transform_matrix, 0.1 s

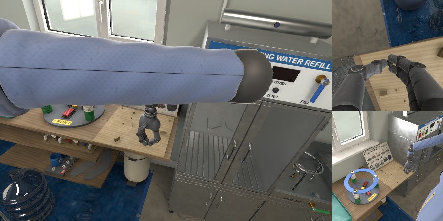R 534 -589 72, 0 0 -100, 47 88 0, 1, tips 0 -12 176, 15 9 177, -15 13 178. Base. Camera -155 -596 760, 82 -8 -57, -1 -99 11
matrix: -0.885 0.466 -0.002 0.534 0.466 0.885 0.001 -0.589 0.002 0.000 -1.000 0.072; gripper: 0.001; thumb: 0.000 -0.012 0.176; index: 0.015 0.009 0.177; middle: -0.015 0.013 0.178
base: 0.000 0.000 0.000

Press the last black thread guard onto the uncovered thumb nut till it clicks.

matrix: -0.884 0.467 -0.008 0.560 0.467 0.884 0.000 -0.551 0.007 -0.003 -1.000 0.095; gripper: 0.000; thumb: 0.000 -0.005 0.173; index: 0.015 0.006 0.176; middle: -0.015 0.006 0.175
